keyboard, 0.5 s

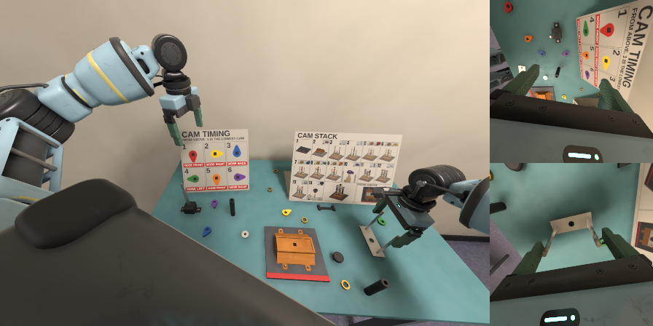R 454 493 267, 0 100 -1, 10 1 99, 105. L -174 258 456, 1 100 0, 30 -1 95, 110. Base. Camera 598, 0 65 76, 100 0 0

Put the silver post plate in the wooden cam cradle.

R> f6 s1 x25
